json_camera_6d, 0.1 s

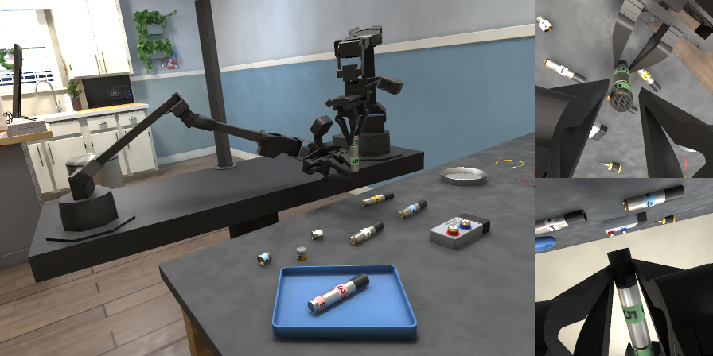R 213 -10 899, 67 38 -63, 74 -25 63, 19. L 207 -96 872, 11 95 29, 55 -30 78, 31. Camera 370, -10 -95 -29
{"right": {"position": [0.213, -0.010, 0.899], "rotation": [-0.082, 0.889, 0.451, 0.738, -0.250, 0.627], "gripper": 0.019}, "left": {"position": [0.207, -0.096, 0.872], "rotation": [-0.831, -0.074, 0.551, 0.545, -0.300, 0.783], "gripper": 0.031}}

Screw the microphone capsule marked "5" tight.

{"right": {"position": [0.213, -0.010, 0.899], "rotation": [-0.083, 0.889, 0.451, 0.738, -0.249, 0.627], "gripper": 0.009}, "left": {"position": [0.207, -0.096, 0.872], "rotation": [-0.979, 0.050, 0.197, 0.172, -0.306, 0.936], "gripper": 0.031}}
